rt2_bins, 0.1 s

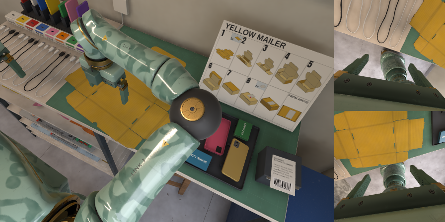R 442 -28 220, 0 0 -100, 0 -100 0, 110. L 353 353 150, 4 -15 -99, 23 -96 15, 110. Base. Camera 171 -353 747, 49 23 -84, 51 -85 7

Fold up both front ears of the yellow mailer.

0 128 128 128 128 128 128 0 130 127 124 119 129 131 0 128 128 128
